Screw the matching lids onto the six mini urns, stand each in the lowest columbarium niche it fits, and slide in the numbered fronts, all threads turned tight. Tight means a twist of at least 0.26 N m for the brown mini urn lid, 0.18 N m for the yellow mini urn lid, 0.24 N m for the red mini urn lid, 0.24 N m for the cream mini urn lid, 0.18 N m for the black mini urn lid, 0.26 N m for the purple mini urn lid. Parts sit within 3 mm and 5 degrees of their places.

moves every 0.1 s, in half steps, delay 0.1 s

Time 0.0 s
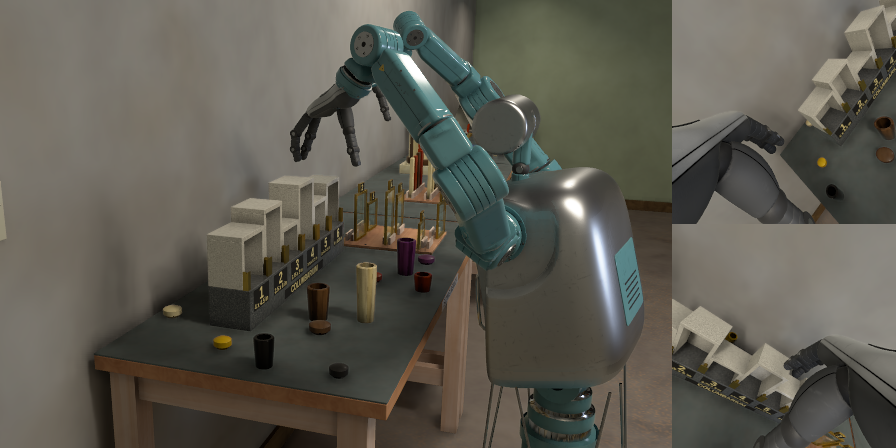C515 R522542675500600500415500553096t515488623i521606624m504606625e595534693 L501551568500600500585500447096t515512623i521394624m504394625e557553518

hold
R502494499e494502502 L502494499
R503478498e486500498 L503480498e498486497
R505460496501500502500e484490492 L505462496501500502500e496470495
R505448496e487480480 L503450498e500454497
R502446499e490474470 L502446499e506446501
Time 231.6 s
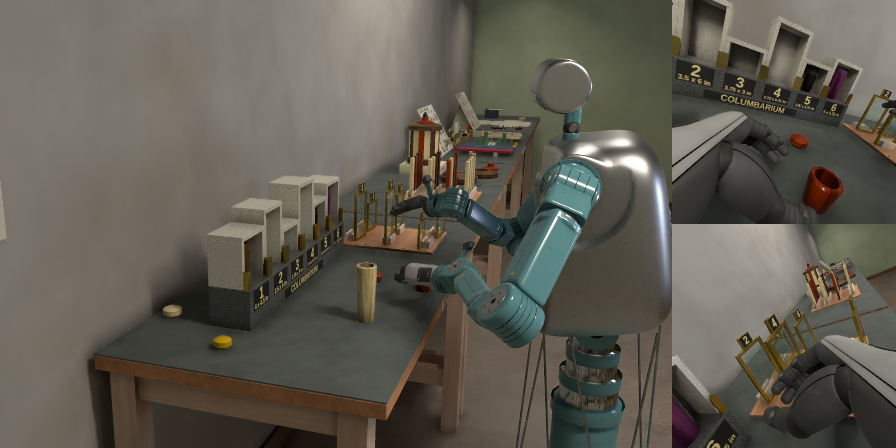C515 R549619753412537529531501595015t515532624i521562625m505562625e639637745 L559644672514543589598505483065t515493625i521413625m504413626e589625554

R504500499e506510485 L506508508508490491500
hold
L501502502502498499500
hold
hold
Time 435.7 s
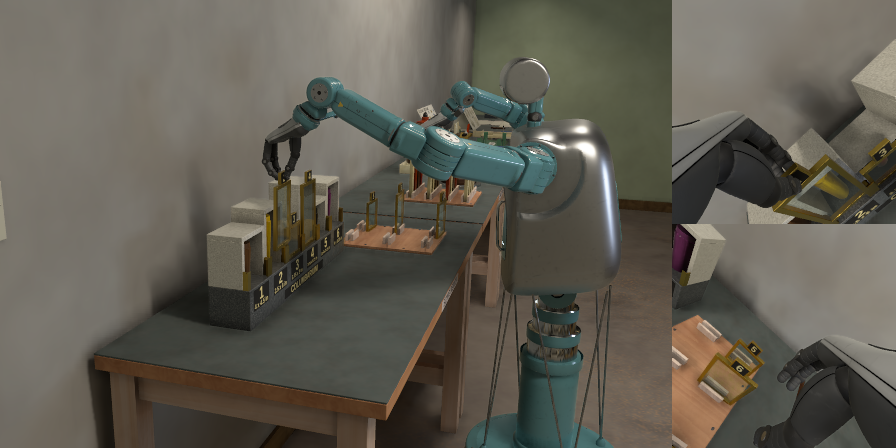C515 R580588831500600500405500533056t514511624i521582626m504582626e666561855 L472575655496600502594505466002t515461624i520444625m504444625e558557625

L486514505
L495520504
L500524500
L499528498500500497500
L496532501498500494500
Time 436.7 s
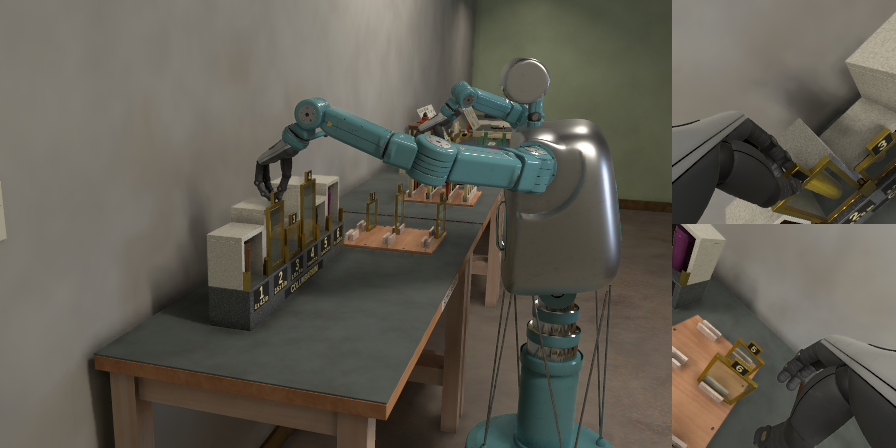C515 R580588831500600500405500533056t514511624i521582626m504582626e666561855 L469588657501600501593499464002t515461624i520444625m504444625e556562627

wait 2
L500504500t500488496i500508497m501505498
Lt500496499i500503499m500502499
Lt500501500i500499500m500499500
Lt500501500i500498500m500498500
Lt500501500i500498500m500498500
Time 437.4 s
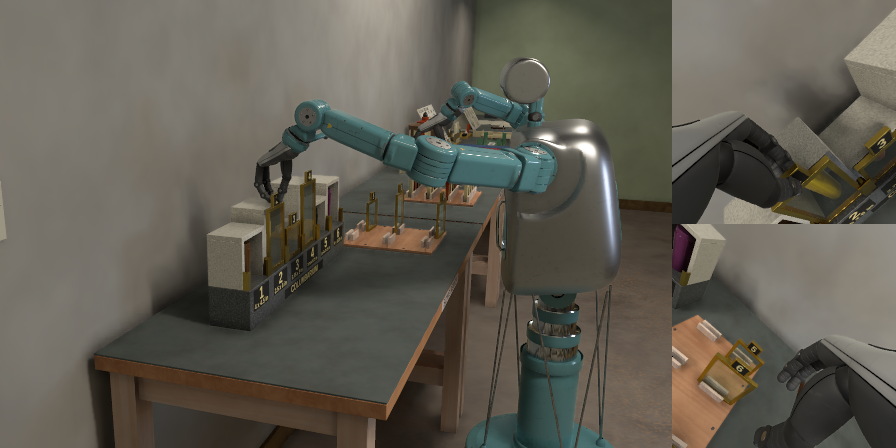C515 R580588831500600500405500533056t514511624i521582626m504582626e666561855 L469588657501600501594499465006t514464625i520443625m504443625e556562627

L500500500t500502500i500498500m500497500
L500486500t500506500i500495500m500494500
L500468500t501507500i500493500m500494500
L500442500i500496500
L500424500m500498500
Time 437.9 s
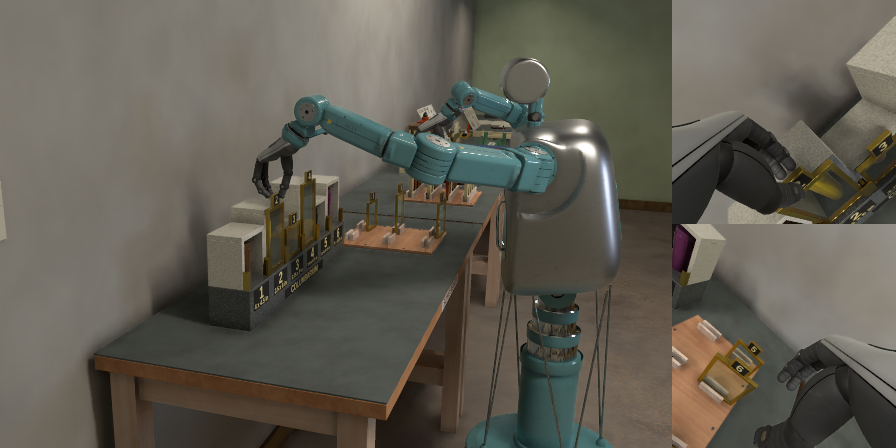C515 R580588831500600500405500533056t514511624i521582626m504582626e666561855 L469582656501600501594499465019t515470625i520436625m504436625e555559630

L500434500i501500500
L500456500
L500478500
hold
hold
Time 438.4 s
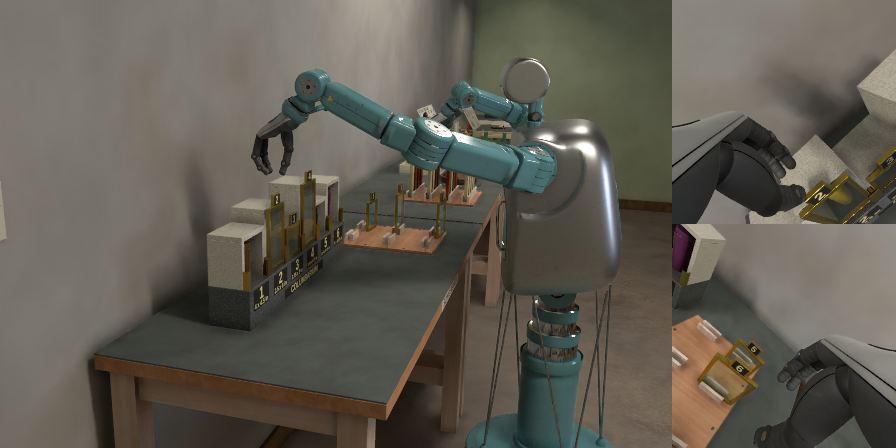C515 R580588831500600500405500533056t514511624i521582626m504582626e666561855 L469572656501600501594499465020t515471625i521436625m504436625e554554635

hold
B500497500
B498488500
B496475500
B495463501
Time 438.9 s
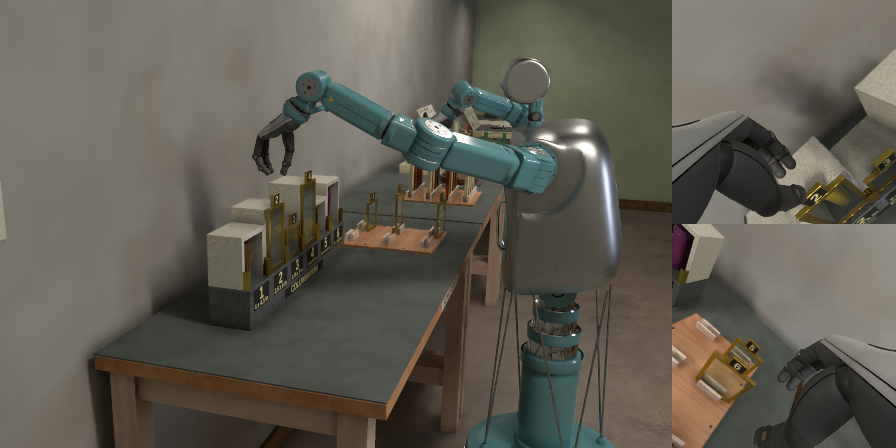C515 R582588835501600500405500533056t514511624i521582626m504582626e668561859 L471572660502600501594499465020t515471625i521436625m504436625e556554639

L502496506 B493453501
B492446501
B491441501
B491438501
B491439501
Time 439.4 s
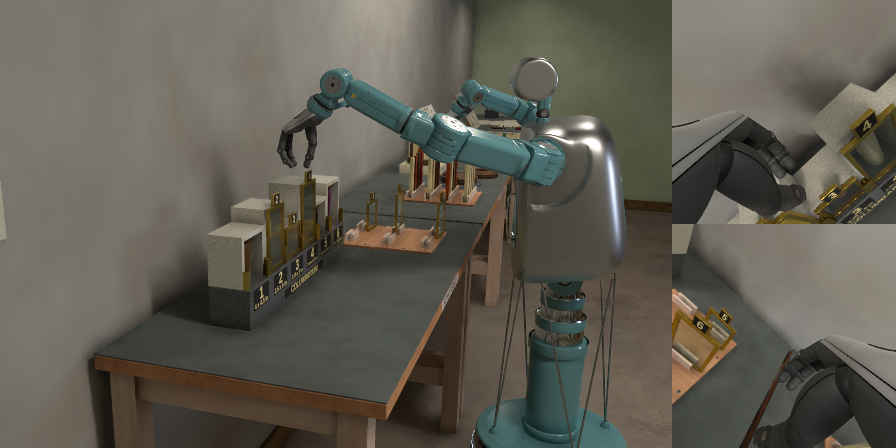C515 R596588862500600500405500532056t514511624i521582626m504582626e681561887 L485572688501600501594499465020t515471625i521436625m504436625e570554666

B492443501
B493449501
B494457501
B495468500
B497480500
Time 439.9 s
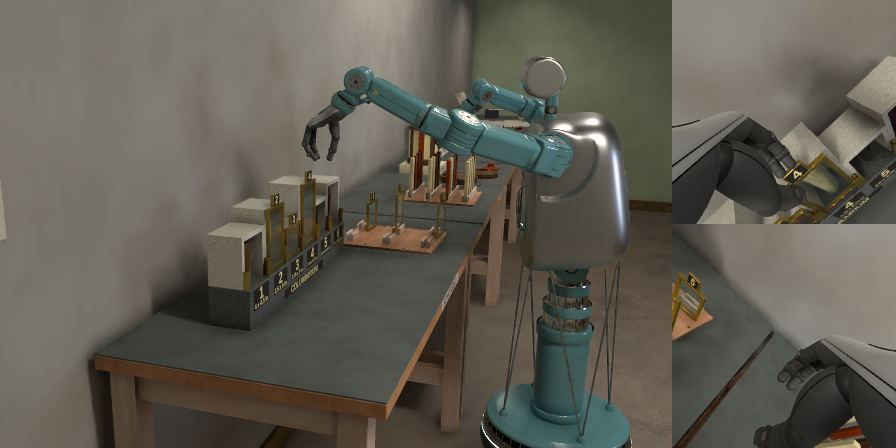C515 R607588887500600500405500532056t514511624i521582626m504582626e692561911 L497571712501600501594499465020t515471625i521436625m504436625e582554690

hold
hold
hold
hold
hold
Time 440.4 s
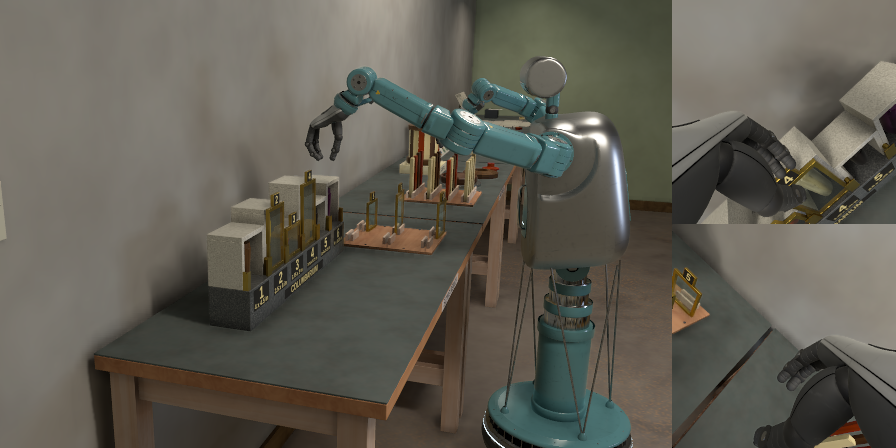C515 R608588887500600500405500532056t514511624i521582626m504582626e693561912 L498572712501600501594499465020t515471625i521436625m504436625e583554691

hold
hold
L504504512
L510510530
L517520555
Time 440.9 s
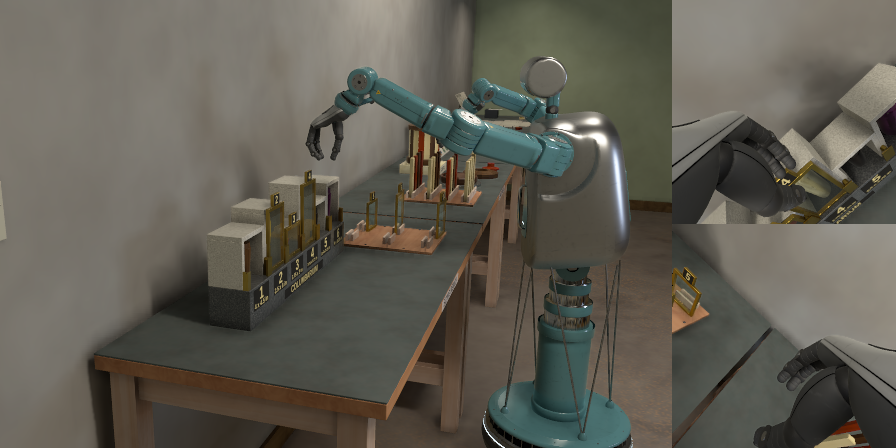C515 R608588888500600500405500532056t514511624i521582626m504582626e693561912 L499573716501600501594499465020t515471625i521436625m504436625e583555690

L526528576
L531532592500502500500
L533534598
L533534598e493508510
L533534598500502500500e491504517
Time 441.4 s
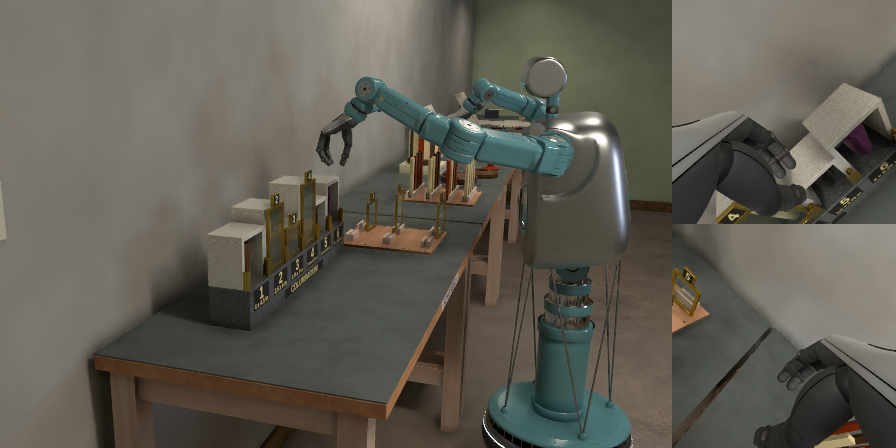C515 R608588888500600500405500532056t514511624i521582626m504582626e693561912 L506581739501600500594499465020t515471625i521436625m504436625e582559690

L534532600e486502528
L532534601
L532532601
L533534598500502500500
L531534600
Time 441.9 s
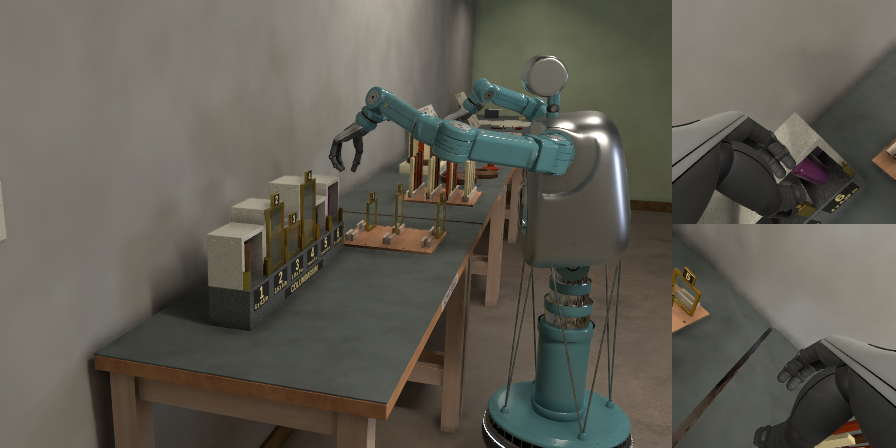C515 R608588888501600500405501532056t514511624i521582626m504582626e693561912 L514590766501600500593499464020t515471625i521436625m504436625e578561699

L534534600e484502555
L534534600e486498561
L533534598500502500500
L531532600
L533536598
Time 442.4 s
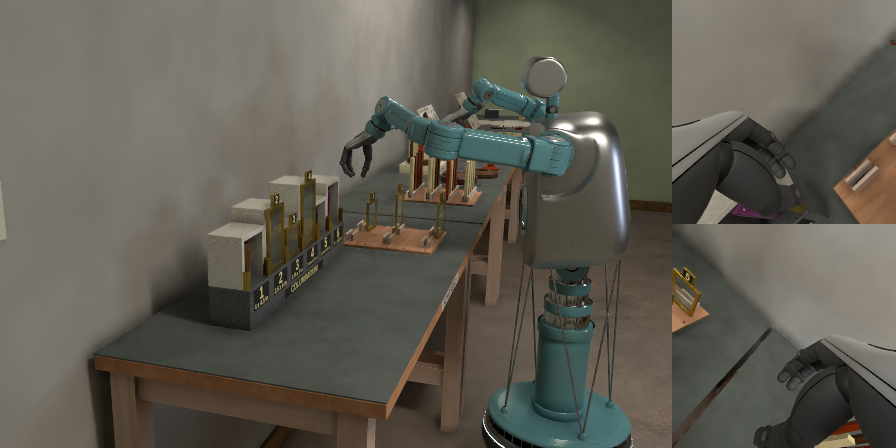C515 R608588888500600500405500532056t514511624i521582626m504582626e693561912 L522599792501600500593499462020t515471625i521436625m504436625e574562717

L533538598
L533538598501502502500
L531540597e506514584
L531540597e513510586
L531538592
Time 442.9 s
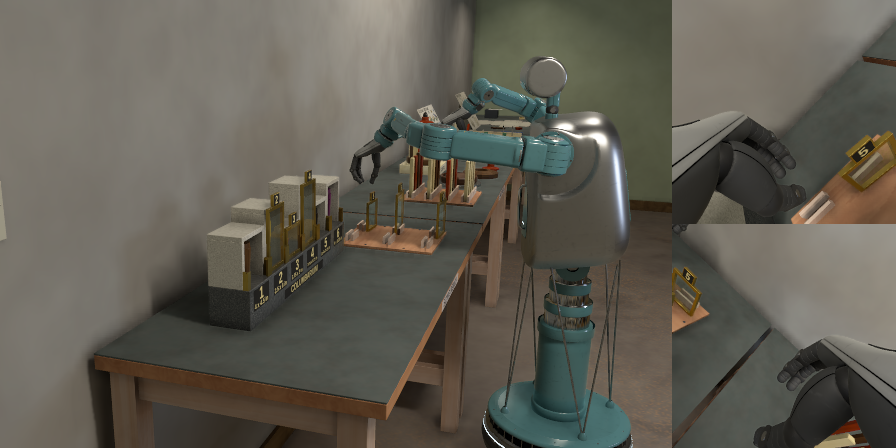C515 R608588888501600500405500532056t514511624i521582626m504582626e693561912 L530609818501600500592499462020t515471625i521436625m504436625e575566739

L527536585
L520528563
L513516540500502503500
L506508518
hold
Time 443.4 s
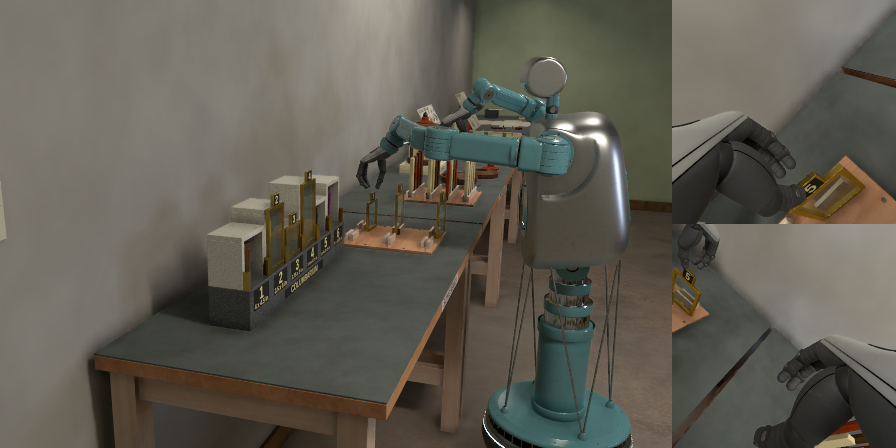C515 R608588888500600500405500532056t514511624i521582626m504582626e693561912 L535615833500600500592500461020t515471625i521436625m504436625e579569753

hold
hold
hold
L500506500
L500516500502498499500
L499530498
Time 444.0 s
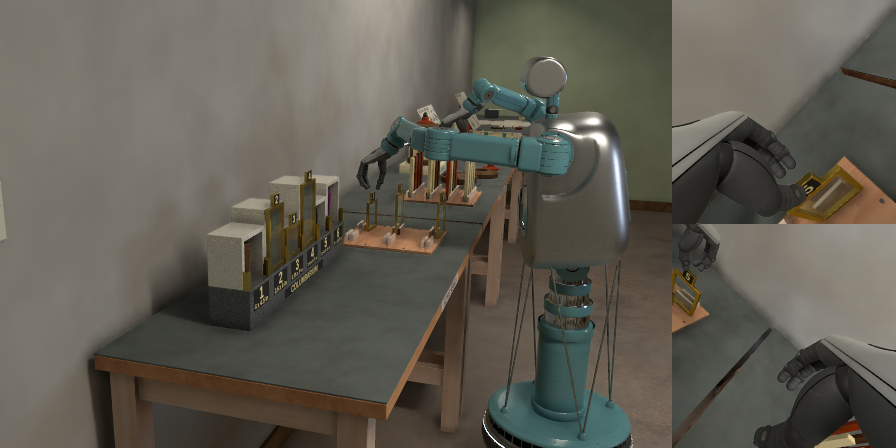C515 R608588888500600500405500532056t514511624i521582626m504582626e693561912 L535617833500600500592500461020t515471625i521436625m504436625e579570753

L499538498
L500534500
L500524500
L500512500
hold
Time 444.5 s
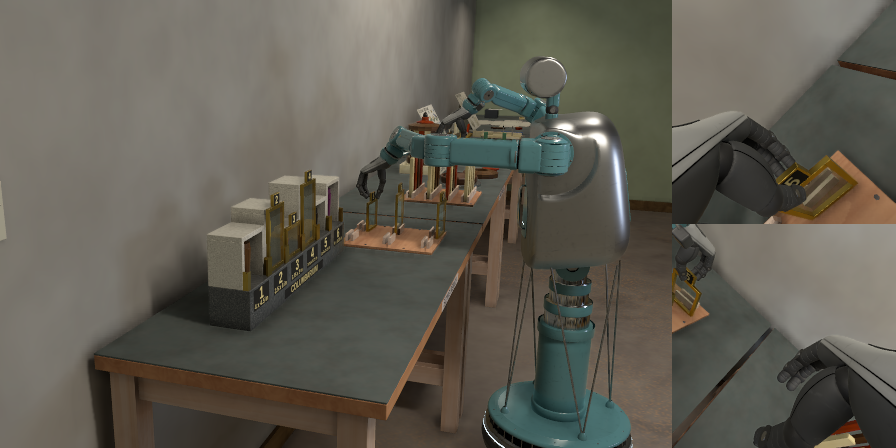C515 R608588888500600500405500532056t514511624i521582626m504582626e693561912 L535624833500600500592500462020t515471625i521436625m504436625e579574752

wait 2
L500500500499498498500t500494500i500504500m500505500
hold
Lt500494500i500504500m500505500
Lt500494500i500505500m500505500
Lt500495500m500505500
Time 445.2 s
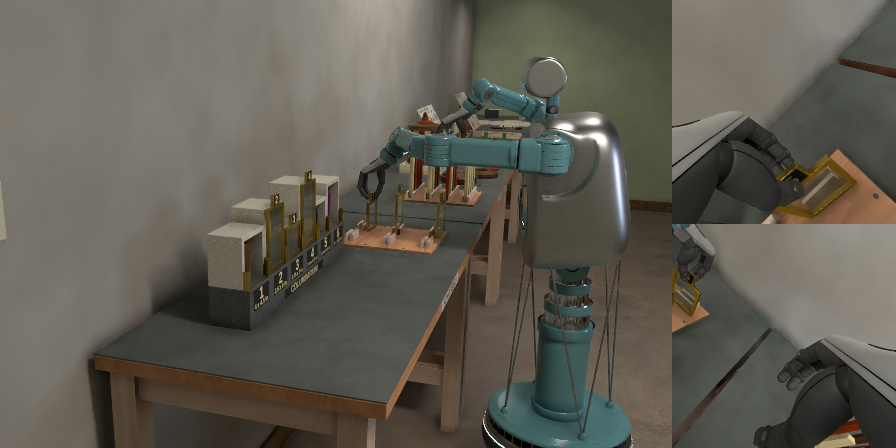C515 R608588888500600500405500532056t514511624i521582626m504582626e693561912 L535624833501600500593499463009t515465625i521440625m504441625e579574753

Lt500495500i500505500m500506500
Lt500500499m500500499
L500498500t500492497i499504498m500502498
L500488500t501485495i499507497m501504498
L500472500t502480493i499509496m501506498
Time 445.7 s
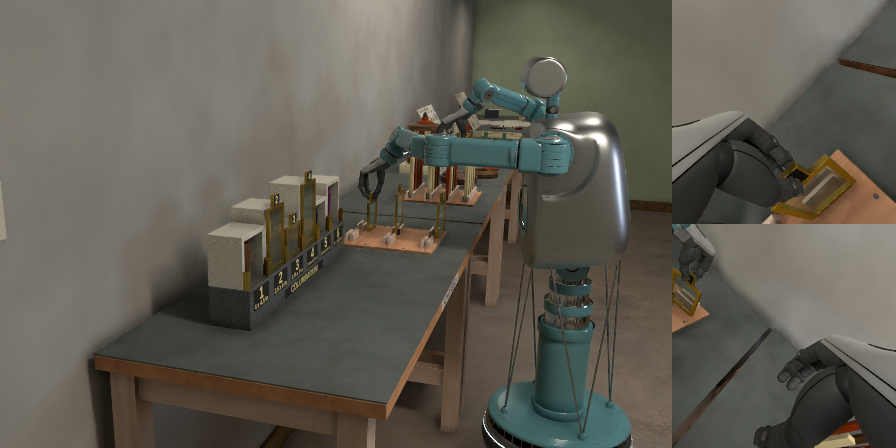C515 R608588888500600500405500532056t514511624i521582626m504582626e693561912 L535624833501600500593499463005t515463625i521444626m504444625e579574753

L500456500501502502500t502482493i499510496e499470498
L498446494m500507497
L494446472500500500500
L488452449
L482460423500498500500
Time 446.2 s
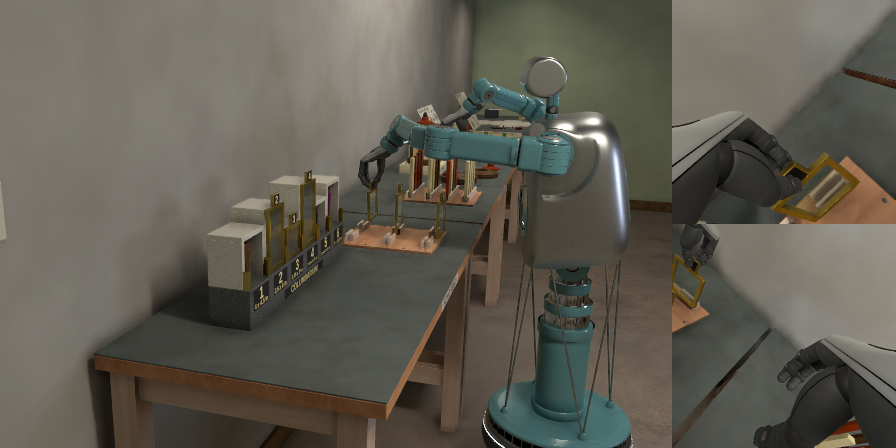C515 R608588888500600500405500532056t514511624i521582626m504582626e693561912 L534612829500600500592500462002t515461624i521444625m504444626e577567747

L478464409
L476468400499498498500e484484407
L475470398499498498500e491484406
L473472399e496488410
L475474401499498498500e501492416
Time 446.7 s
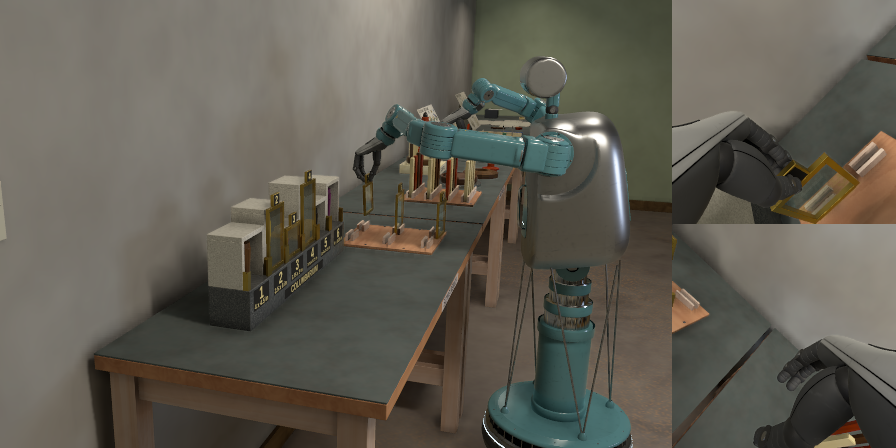C515 R608588888500600500405500532056t514511624i521582626m504582626e693561912 L528603804500600500593500464002t515461624i521444625m504444626e574563723

L473474399e505494421
L471474399500498500500e511494419
L469474400500498500500
L469474400
L467478402499498498500
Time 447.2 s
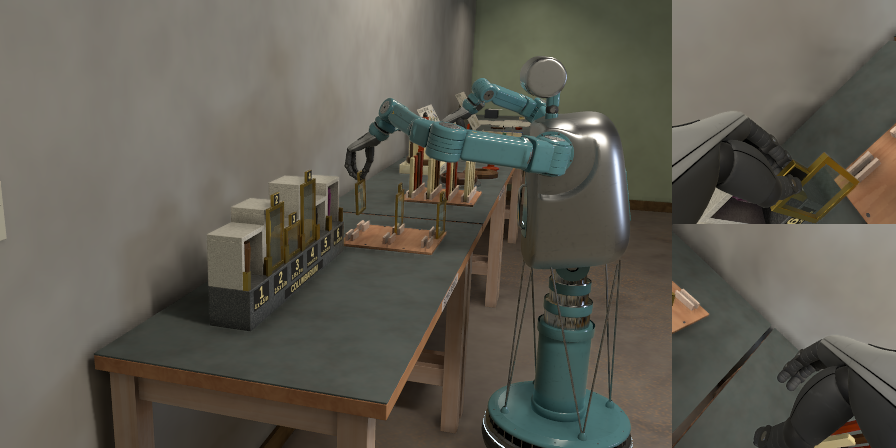C515 R608588888500600500405500532056t514511624i521582626m504582626e693561912 L521596778500600500594500465002t515461624i521444625m504444626e577562702

L465478401
L463478400500498500500
L462478401500496500500e522498450
L460480402e520496460
L458480406e517496469
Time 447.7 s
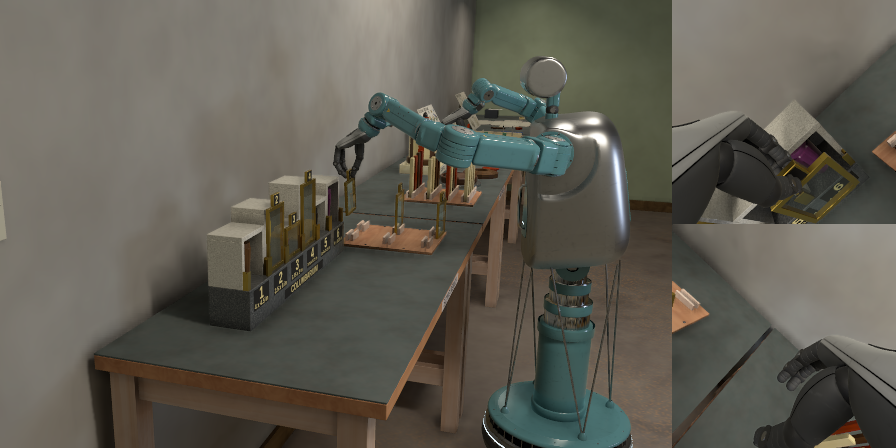C515 R608588888500600500405500532056t514511624i521582626m504582626e693562912 L512591751501600501594500467002t515461624i521444625m504444626e582562689

L459482413500498500500e509494483
L460486428500496500500t501484494i500511496
L463496455
L472502483
L486502498
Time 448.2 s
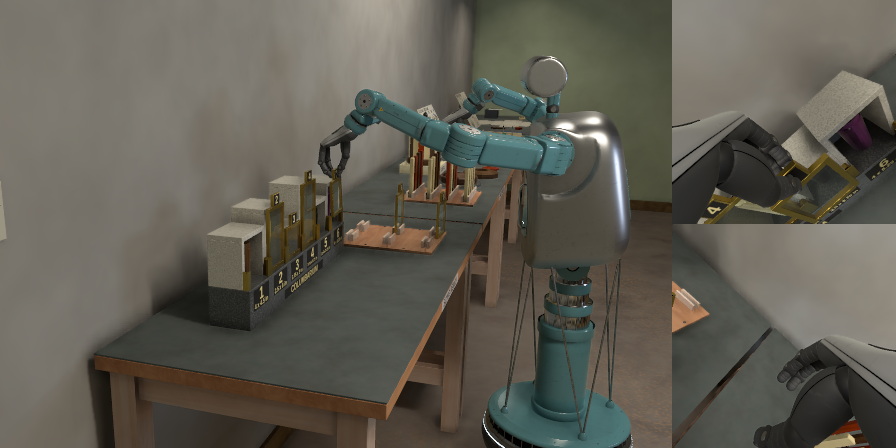C515 R608588888501600500405500532056t514511624i521582626m504582626e693561912 L502588733501600501595499469002t515461624i522444625m504444626e582562688

L496500501
hold
hold
hold
L497500502499502506500
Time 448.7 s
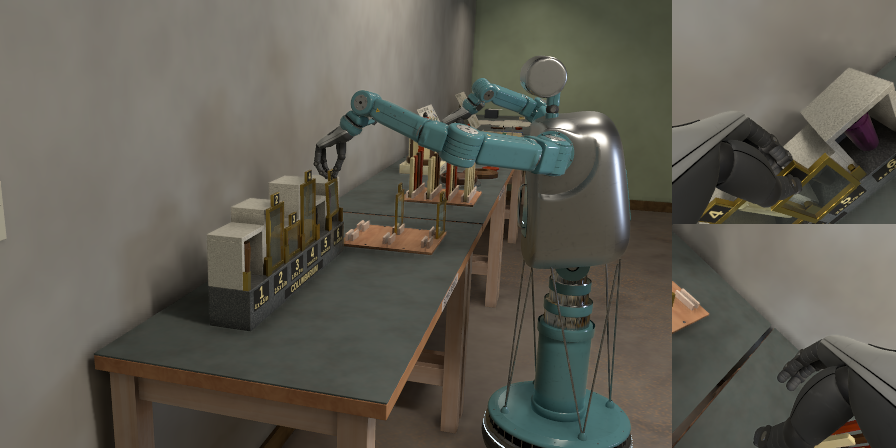C515 R608588888500600500405500532056t514511624i521582626m504582626e693561912 L501588733501600500595499469002t515461624i522444625m504444626e582562689

L492502503501502512500
L486504505502504516500
L480506507503504518500
L482512509503502513500
L485516507
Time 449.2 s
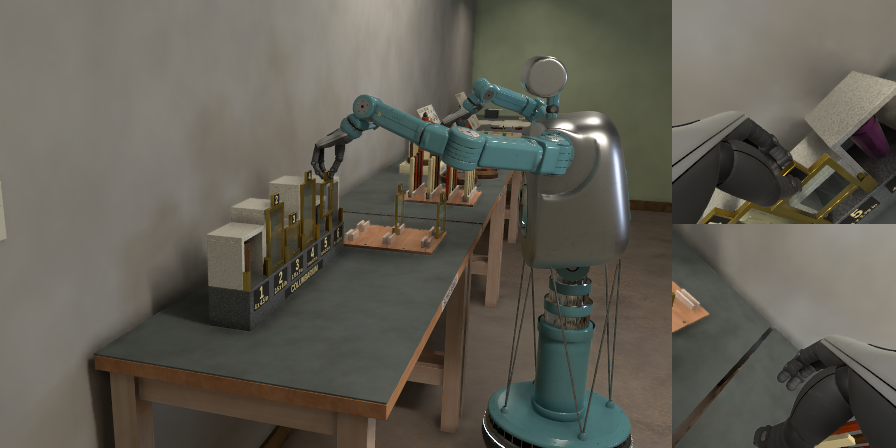C515 R608588888500600500405500532056t514511624i521582626m504582626e693561912 L497589734489599502594511466002t515461624i522444625m504444626e583564687

L492520503
L496524501
L497528500498500494500
L496532501497500490500
L494536502495500486500
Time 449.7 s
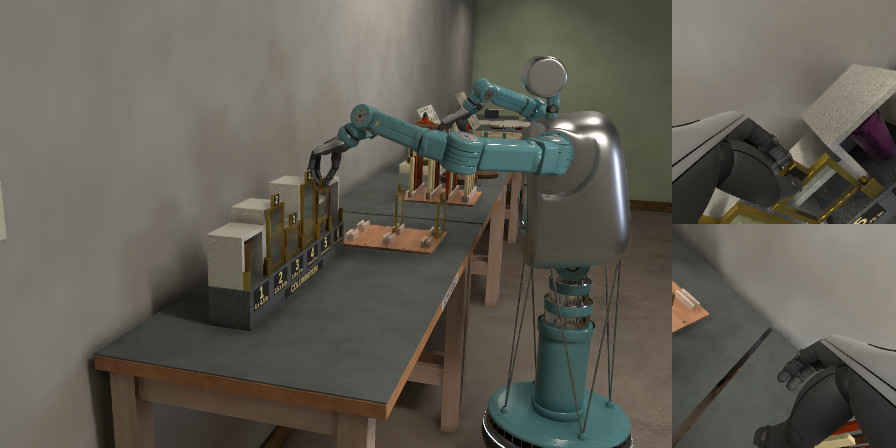C515 R608588888500600500405500532056t514511624i521582626m504582626e693561912 L495596735491600501594509466002t515461624i522444625m504444626e582567689

L494536502495500486500
L497526502497500490500
L498518501
L500510500
hold
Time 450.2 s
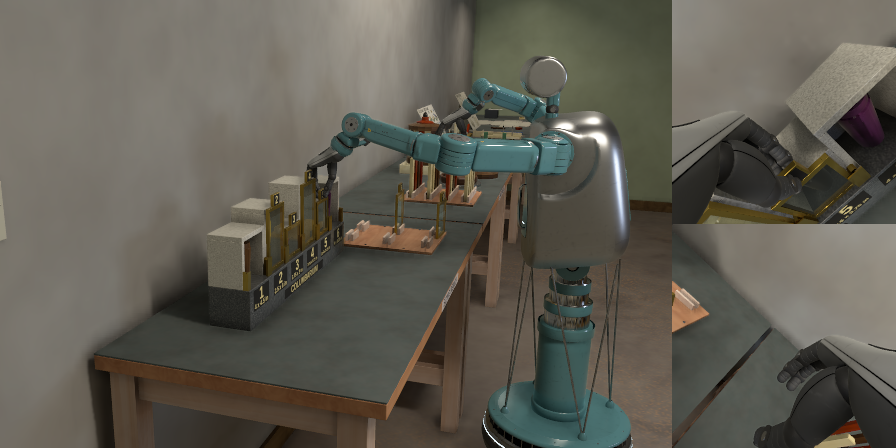C515 R608588888500600500405500532056t514511624i521582626m504582626e693561912 L494603735499600499594501466002t515461624i522444625m504444626e580568693

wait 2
Lt500492497i499505498m500503498
Lt501500500i500501500m500501500
Lt500501500i500499500m500499500
Lt500501500i500498500m500498500
Lt500501500i500497500m500497500
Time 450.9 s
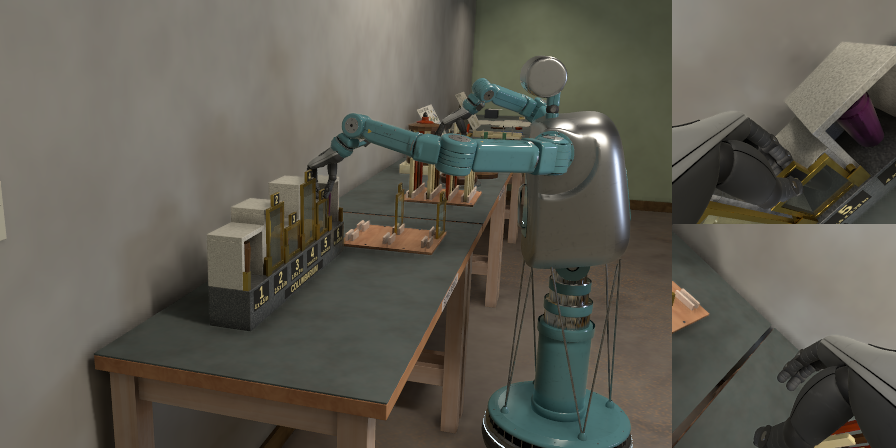C515 R608588888500600500405500532056t514511624i521582626m504582626e693561912 L494603735499600499594501466006t515464625i521442625m504443626e580568693

L500498500t500502500i500497500m500497500
L500484500t500507500i500493500m500493500
L501468502i500495500
L503452508
L511444517e499470508
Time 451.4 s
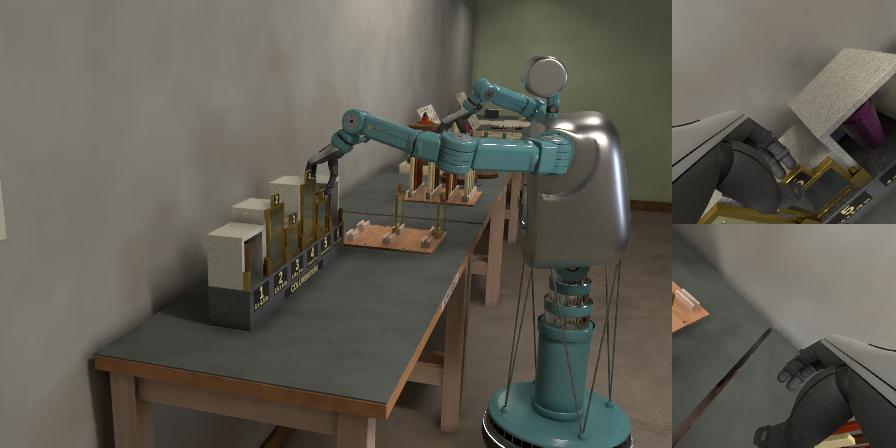C515 R608588888500600500405500532056t514511624i521582626m504582626e693561912 L495597736499600499594501466019t515470625i521436625m504435625e579566694

L529456541e499472506
L548474566499500498500e501482504
L560484582e501488504
L567492590502498499500e497490510
L566498593
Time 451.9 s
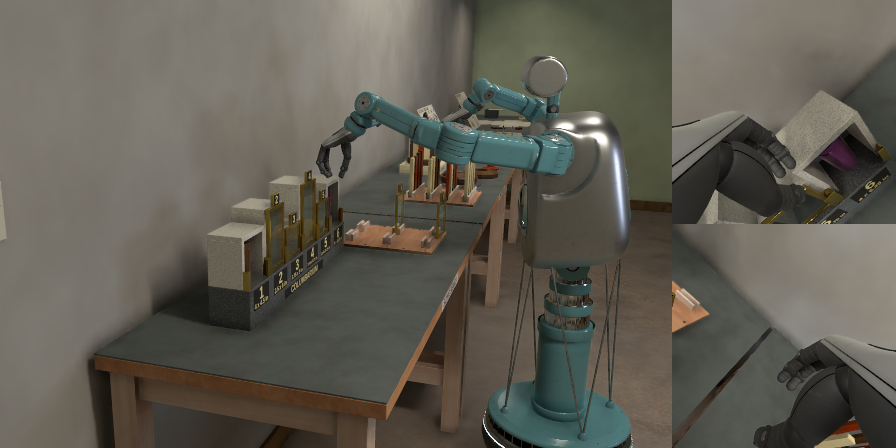C515 R608588888501600500405500532056t514511624i521582626m504582626e693561912 L507590753499600499594500467020t515471625i522436625m504435625e579561695

L566502593
L566508593499498498500
L566512593
L566516593502498499500e488494547
L566518593e491490550
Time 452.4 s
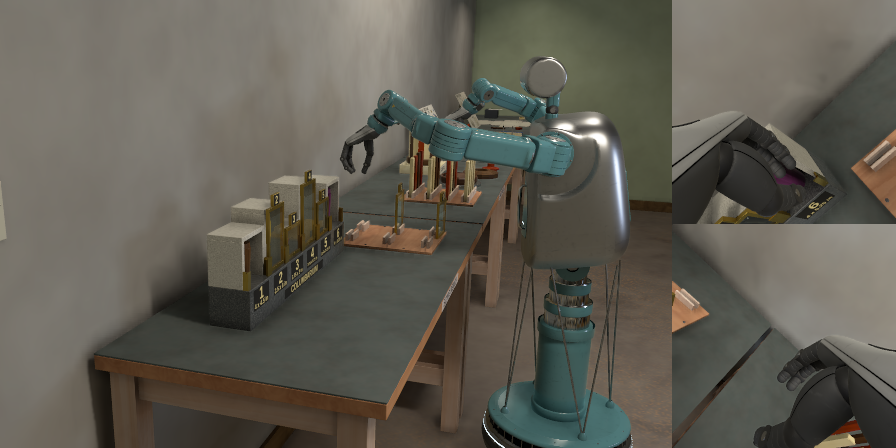C515 R608588888501600500405500532056t514511624i521582626m504582626e693561912 L524592778500600499595500468020t515471625i522436625m504435625e576560705

L565520591
L565522591
L567528590500498500500
L565528589
L564528590502498499500e501500577
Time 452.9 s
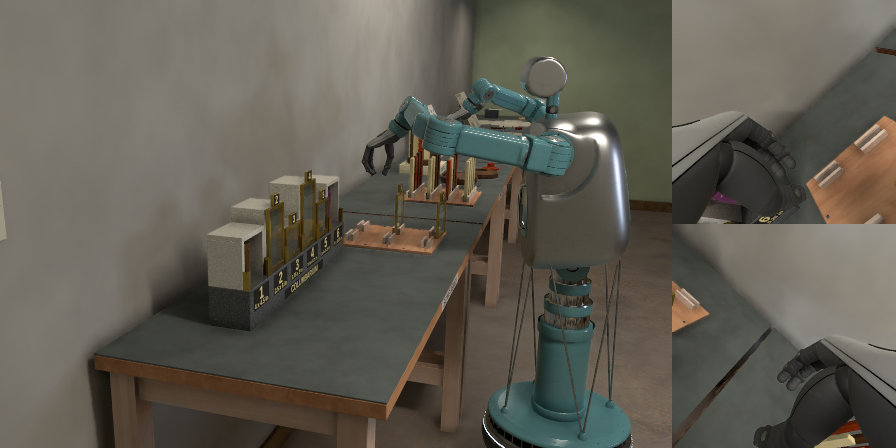C515 R608588888501600500405500532056t514511624i521582626m504582626e693561912 L541599802500600499595500469020t515471625i522436625m504435625e574560722

L564530590e506498581
L561528587
L558528579
L542522558500498500500
L526514538
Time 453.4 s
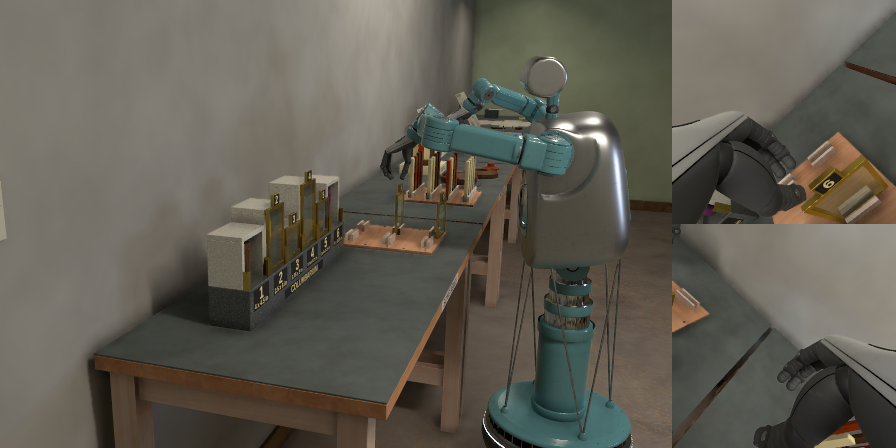C515 R608588888501600500405500532056t514511624i521582626m504582626e693561912 L556606824500600499596500470020t515471625i522436625m504435625e576561743

L513506517
hold
hold
hold
hold
L498508501
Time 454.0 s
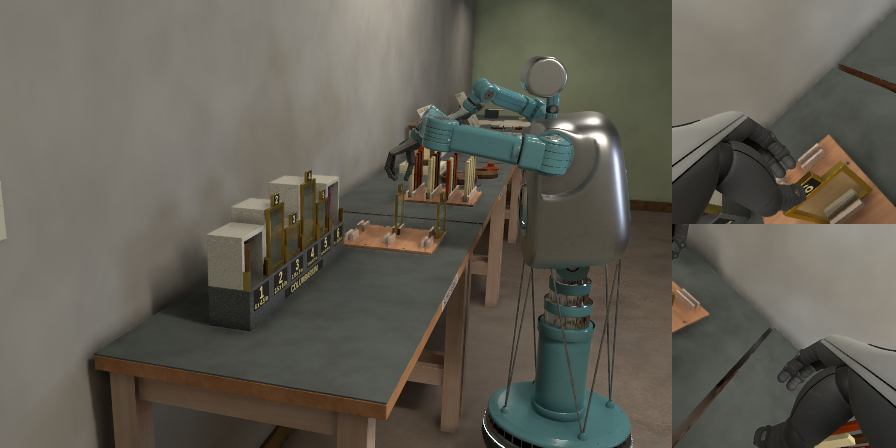C515 R608588888500600500405500532056t514511624i521582626m504582626e693561912 L558607826500600499596500471020t515471625i522436625m504435625e577561745

L498516501
L500528500
L500536500503500500500
L500534500
L500522500
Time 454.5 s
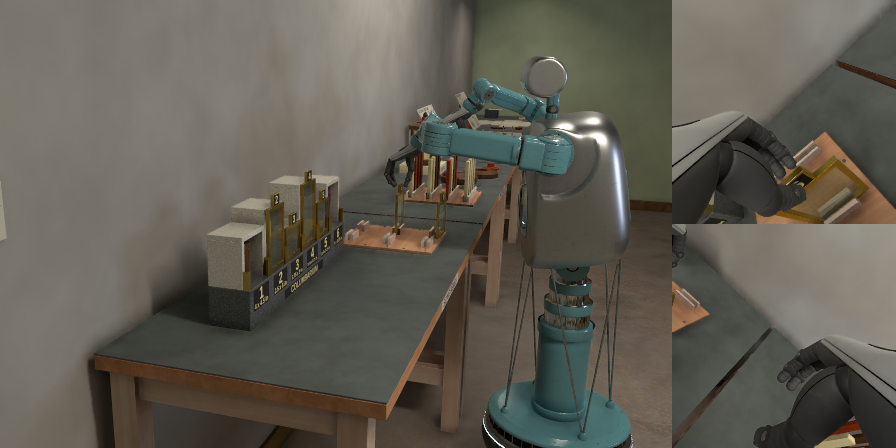C515 R608588888500600500405500532056t514511624i521582626m504582626e693561912 L557614826500600501596500471020t515471625i522436625m504435625e576566744

L500510500
L500504500
hold
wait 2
Lt500493500i500505500m500505500
hold
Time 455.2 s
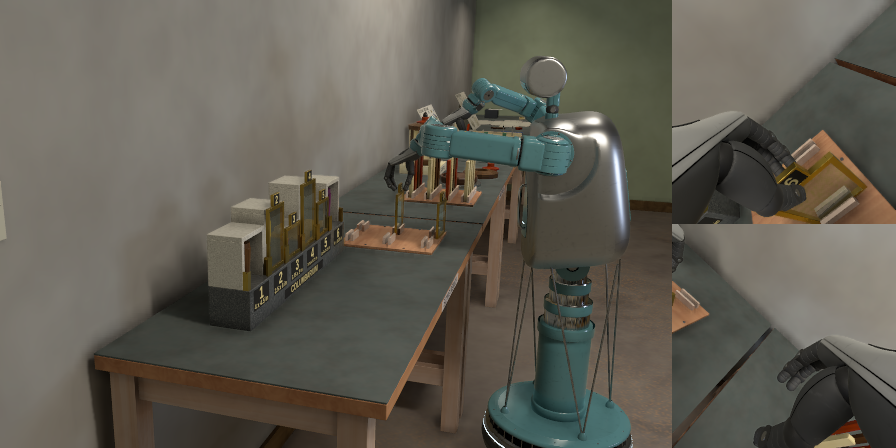C515 R608588888500600500405500532056t514511624i521582626m504582626e693561912 L557615826500600501596500471020t515471625i522436625m504435625e576566744

Li500505500m500506500
Lt500495500i500506500m500506500
Lt500495500i500505500m500506500
Lt500495500i500506500m500506500
Lt500496498i499503499m500502499
